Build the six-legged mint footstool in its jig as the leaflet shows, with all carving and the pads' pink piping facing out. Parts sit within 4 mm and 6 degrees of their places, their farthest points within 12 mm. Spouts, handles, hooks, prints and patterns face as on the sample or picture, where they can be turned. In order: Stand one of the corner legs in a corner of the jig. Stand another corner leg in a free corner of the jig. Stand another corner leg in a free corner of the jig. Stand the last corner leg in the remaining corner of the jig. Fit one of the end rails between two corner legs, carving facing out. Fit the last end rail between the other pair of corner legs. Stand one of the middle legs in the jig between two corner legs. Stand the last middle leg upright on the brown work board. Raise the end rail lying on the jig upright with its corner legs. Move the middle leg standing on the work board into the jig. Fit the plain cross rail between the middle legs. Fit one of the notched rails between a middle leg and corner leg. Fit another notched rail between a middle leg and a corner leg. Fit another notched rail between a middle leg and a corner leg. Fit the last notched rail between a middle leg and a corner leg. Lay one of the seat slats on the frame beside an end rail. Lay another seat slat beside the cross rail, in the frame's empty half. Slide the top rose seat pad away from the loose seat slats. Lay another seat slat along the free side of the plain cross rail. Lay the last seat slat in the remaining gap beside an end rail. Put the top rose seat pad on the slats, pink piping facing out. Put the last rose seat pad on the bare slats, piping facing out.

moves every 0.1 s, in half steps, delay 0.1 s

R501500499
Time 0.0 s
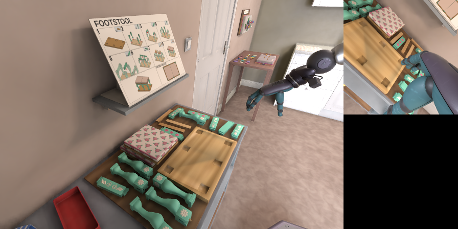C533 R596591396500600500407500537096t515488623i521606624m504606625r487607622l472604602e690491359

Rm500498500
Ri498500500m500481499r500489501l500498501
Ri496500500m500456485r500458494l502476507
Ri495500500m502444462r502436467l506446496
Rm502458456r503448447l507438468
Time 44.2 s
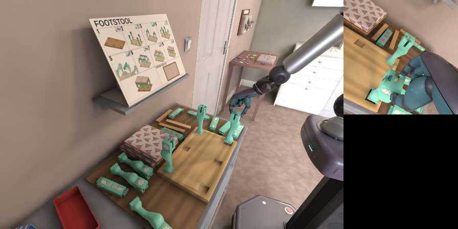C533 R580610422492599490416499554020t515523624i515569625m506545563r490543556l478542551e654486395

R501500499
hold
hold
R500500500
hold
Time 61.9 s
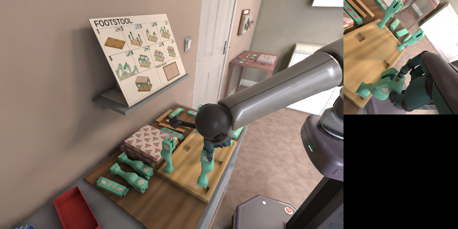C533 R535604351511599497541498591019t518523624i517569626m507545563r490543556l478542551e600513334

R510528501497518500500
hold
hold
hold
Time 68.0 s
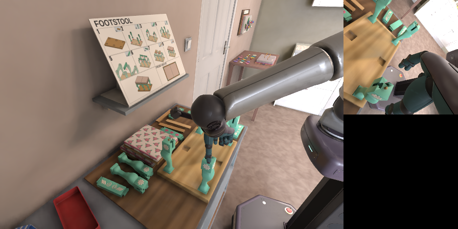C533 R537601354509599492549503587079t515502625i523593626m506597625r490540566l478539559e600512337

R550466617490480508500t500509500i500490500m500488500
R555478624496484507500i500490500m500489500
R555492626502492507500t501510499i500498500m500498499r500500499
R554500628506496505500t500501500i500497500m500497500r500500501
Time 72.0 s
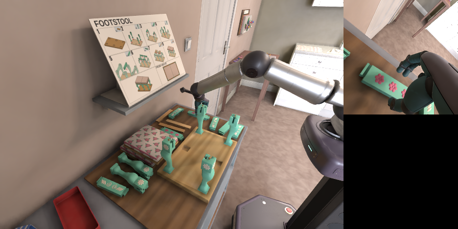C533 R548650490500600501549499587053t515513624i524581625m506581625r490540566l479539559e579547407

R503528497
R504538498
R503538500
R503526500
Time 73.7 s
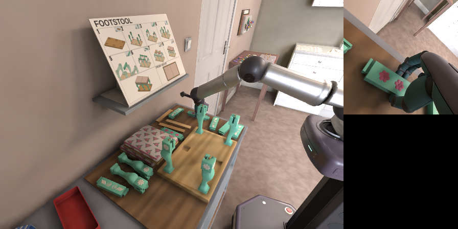C533 R548658490500600500549500587037t515518624i524570626m506570625r490540566l479539559e578552408

Rt501519496i499491498m500494498l501500497
Rm500493498r500500497
Ri499489497m500491497r500500497l501501497
Rr500500497
Rm500491498l500500498
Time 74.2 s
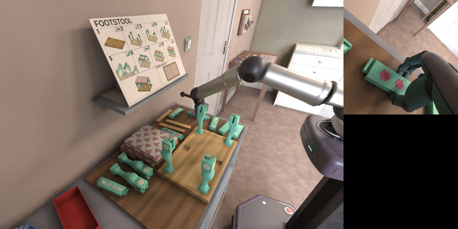C533 R548658490500600500549500587033t515522624i523570626m506571625r490540563l479539557e578552408

Rt502517496i499490498m500492498r500500497l500500498
hold
Rr500501497l500501498
hold
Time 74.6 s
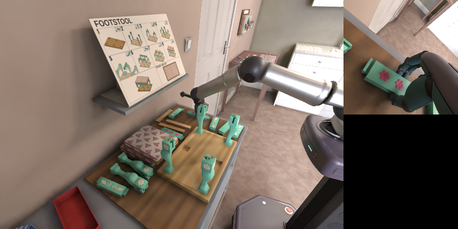C533 R548658490500600500549500587033t515521624i524569625m506570625r490540559l479539554e578552408

R501494499
R501472499499498501500r500501499l500501499
R503448500499496504500
R504438498496490513500
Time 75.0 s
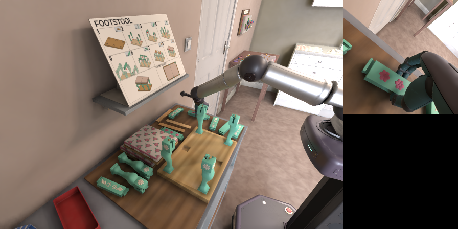C533 R548655490500600500549501587033t515521624i524569625m506570625r490541557l478541552e578551408

R510444495493484523500r499501499l500501499
R512452492489478530500
R515456489486474533500
R516460485487470535500
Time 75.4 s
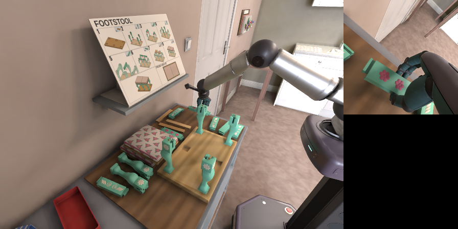C533 R548646489487599494539511591033t515521624i524569625m506570625r490542556l478542551e583537408

R519460482489468533500
R519460479492464533500
R519460477494464533500
R519460474497462533500
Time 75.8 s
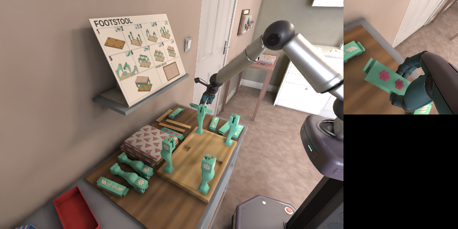C533 R551640486470594483518523596033t515521624i524570625m506570625r490542556l478542551e597523416

R520460472501462531500
R519460471506462529500
R519460471508462529500
R517462470510462528500
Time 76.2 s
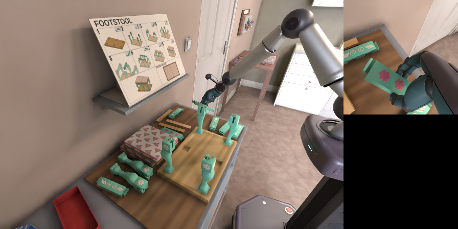C533 R553633481459588476492523597033t515521624i524569625m506570625r490542556l478542551e616515426

R517460470514462529500
R518462468517464529500
R518462468518466530500
R517464467518466530500e626534542
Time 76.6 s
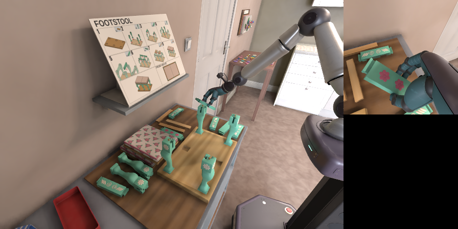C533 R556627476450583473468511594033t515521624i524570625m506570625r490542556l478542551e638514435

R517464467520468532500e624544540
R515466465520468532500e620554534
R514466467521470533500e619564533
R513466465524472533500e616574527
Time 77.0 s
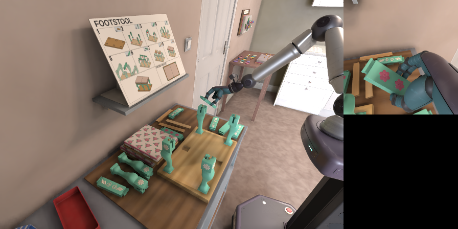C533 R558621470441576472450493587033t515521624i524569625m506570625r490542556l478542551e658520442

R514466464523474534500e611582523
R514468464523474534500e606588518
R513468465523474534500e594590513
R513470465521474536500e577584508
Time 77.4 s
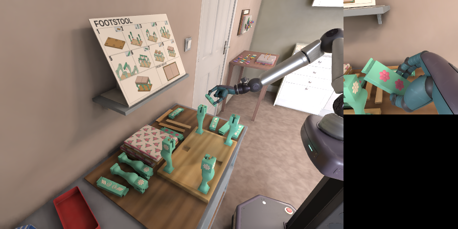C533 R560615465432568472441472575033t515521624i524569625m506570625r490542556l478542551e677532446

R511472464521476536500
R510474463520476537500
R508476461520476537500t503518496r500501500
R508478464519476539500
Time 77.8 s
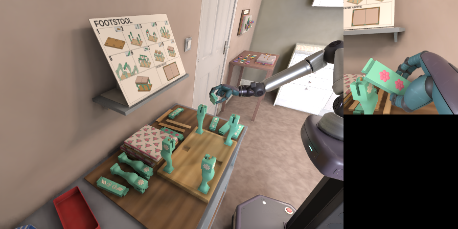C533 R561610459423556470440450562033t515521624i524569625m506570625r490542556l478542551e688544448

R508478464519476539500
R507478463517476540500
R504480463516476539500
R504482463516474539500e489556515
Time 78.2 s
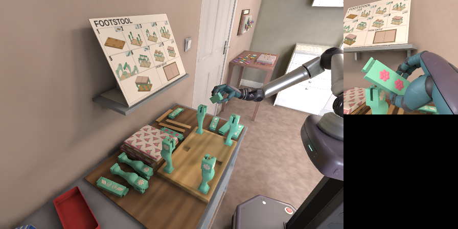C533 R563606453416540463446431548033t516521624i524570625m506570625r490543556l478542551e689552449

R504482463513474539500
R501484463513474539500
R500484462513474539500
R500486462512472538500
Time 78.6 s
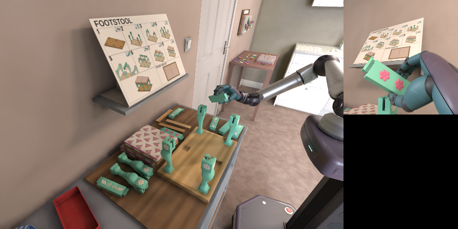C533 R563603448415526455456418536033t516521624i524570625m506570625r490543556l478542551e687561452

R498488463510470539500
R497492462510468536500
R494496462510468536500e445556515
R493498461510466534500e438552514
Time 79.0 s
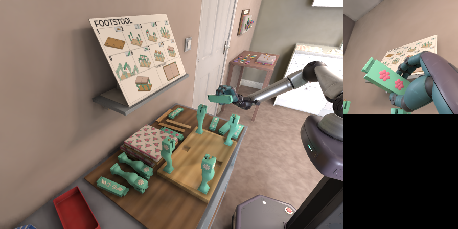C533 R563600440421509440473406522033t516521624i524570625m506570625r490543556l478542551e680569455

R493502464511466532500e431546513
R493510466513464528500t501518496m499493498e424538512
R492514471515464525500e421534509
R492518479514468521500e431530504
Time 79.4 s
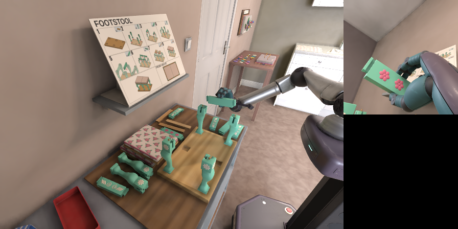C533 R562600435432500427485402513033t516521624i524570625m506570625r490543556l478542551e669577457

R494518486512474516500e442524501
R498514493508484510500
hold
hold
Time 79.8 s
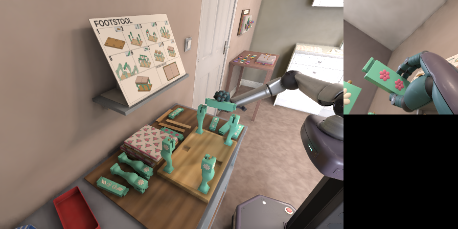C533 R561603432445499417495400504033t516521624i524570625m506570625r490543556l478542551e658582457

hold
hold
R500504497501500501500
R500510497t500518496
R500514497
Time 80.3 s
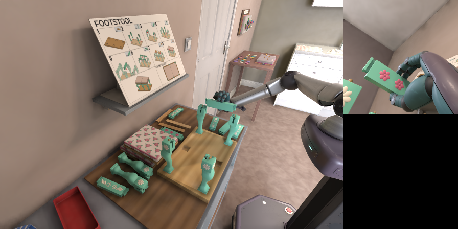C533 R561604432445500416495400504033t516521624i524570625m506570625r490543556l478542551e657582457

R500516497
R500516497
R500516497
hold
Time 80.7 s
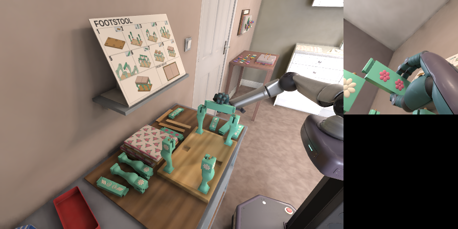C533 R561607432445500416495400504033t515521624i524569625m506570625r490543556l478542551e656584457

hold
R501500496
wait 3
R496498502499500501500
R493498505497500500500
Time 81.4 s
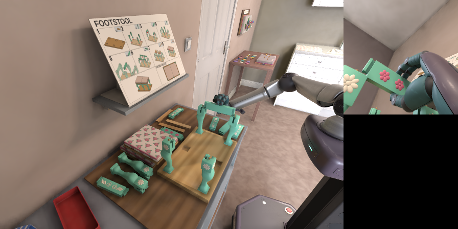C533 R561608432445500416495400504033t515521624i524569625m506570625r490543556l478542551e656585457

R494500503499500501500
R499502501502500504500
R501504499505500507500
R503506497506500508500
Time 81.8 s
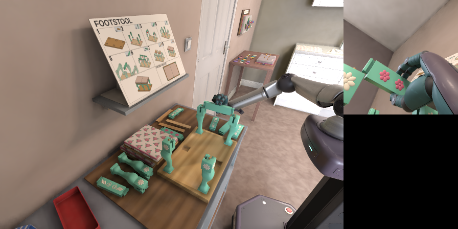C533 R560608432445498416497400504033t515521624i524569625m506570625r490543556l478542551e654585457

R504504496
R504504496502500504500
R504504496
R503508497e503516497
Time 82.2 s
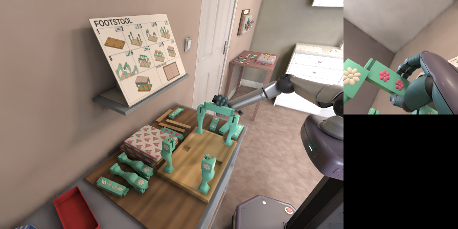C533 R561609432445498416500400502033t515521624i524569625m506570625r490543556l478542551e653586456

R503512497e503514497
R503512497
R503508497
hold
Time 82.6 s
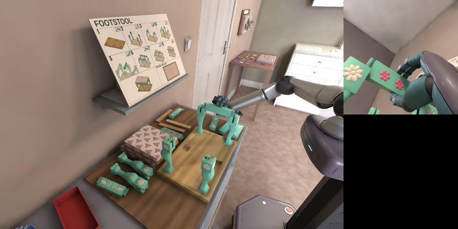C533 R561611432445498416500400502033t515522624i524570626m506570625r490543556l478542551e654588456

hold
hold
R500504497
R500508497
R501510496
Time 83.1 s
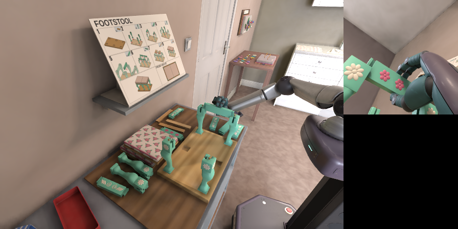C533 R561612432445498416500400502033t515522624i524570626m506570625r490543556l478542551e653589456

R503512497t503517496m500491497
R503512497
R501512496501502499500
R501512496
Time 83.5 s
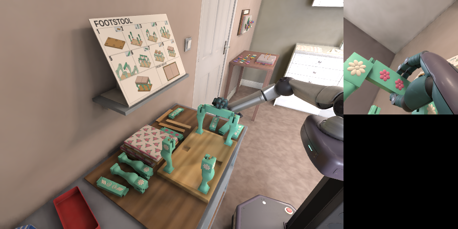C533 R561613432445498416501400502033t516522624i524570626m506570625r490543556l478542551e653590456

R501510496
hold
R501504496
hold
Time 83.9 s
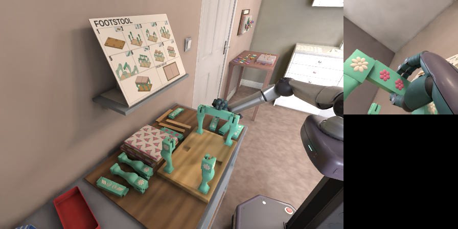C533 R561615432444498417500400502033t516522624i524570626m506570625r490543556l478542551e653590456

hold
hold
R501504496
R501508496
R501512496
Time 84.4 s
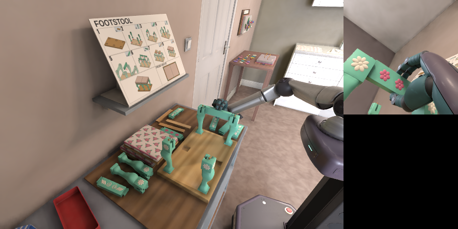C533 R561615432444498417500400502033t516522624i524570626m506570625r490543556l478542551e653591455

R501512496
R503512497
R503512497
Rt501517496
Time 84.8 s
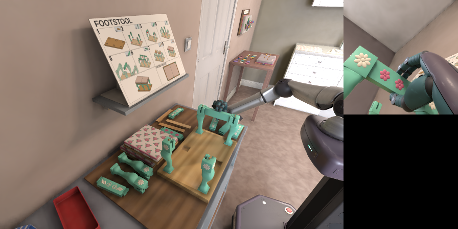C533 R561617432444498417500400502033t516522624i524570626m506570625r490543556l478542551e652592455

R500506497
hold
Rt501514497i499487497
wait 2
R500500497500500500500t500507499i499493499m500494499
R501498499t500501500i499500500m500499500
Rt500498500i500502500m500502500
R501498499501500501500t500496500i500504500m500504500
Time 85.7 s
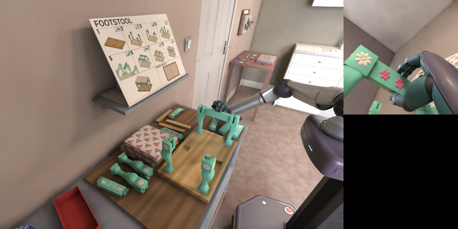C533 R561618432445498417500400502035t515522624i524573626m506573626r490543556l478542551e651592455

Rt500490500i500511499m500510499r500499502l500499501
Rt500488500i500511499m500512499r500497503l501497503
Rt500491500i500507499m500507499r500498506l500499504
Rt500496500i500502500m500502500r500499504l501498504
